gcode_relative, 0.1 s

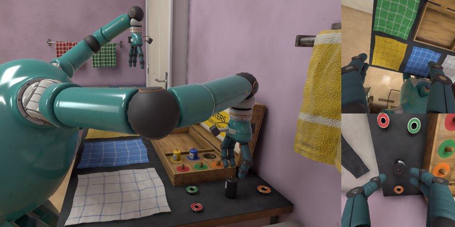R 526 -435 95, 0 1 -100, 21 98 1, 50, tips 0 -35 145, 12 33 147, -12 33 146. L 468 241 347, 0 0 -100, 0 -100 0, 126, tips 0 75 145, 12 -74 147, -12 -74 147. Base. Camera 80 -899 413, 44 86 -25, 89 -45 2

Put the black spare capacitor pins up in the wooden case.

T1 G91 G1 X0.0 Y0.4 Z-2.1 A0.0 B0.0 C0.0 S48.5
T1 M100 (thumb) 0.0 1.2 -0.8
T1 M100 (index) 0.0 -2.1 0.1
T1 M100 (middle) 0.0 -1.8 -0.8
